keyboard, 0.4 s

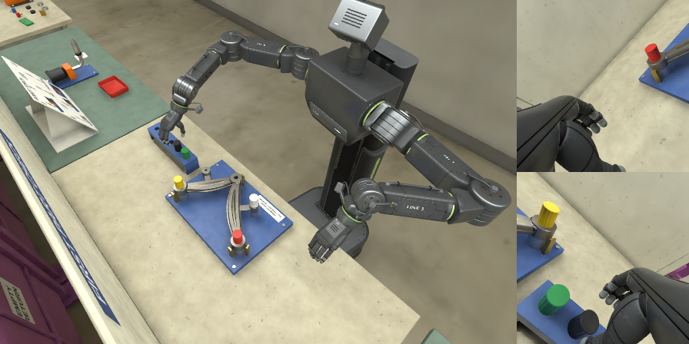R -324 869 884, 0 100 0, -74 0 -67, 53, tips 13 7 105, 18 72 105, 4 72 106, -10 72 102, -23 74 92. L 170 811 406, 0 100 0, 83 0 56, 52, tips 13 -7 105, 18 -71 106, 3 -72 106, -10 -72 102, -23 -74 92. Base. Camera 991, -1 77 64, 100 1 0

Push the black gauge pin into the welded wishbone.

R> d1 f9 w1 x10 thumb 0 5 0 index 0 -6 1 middle 0 -5 0 ring 0 -5 0 little 0 -4 0
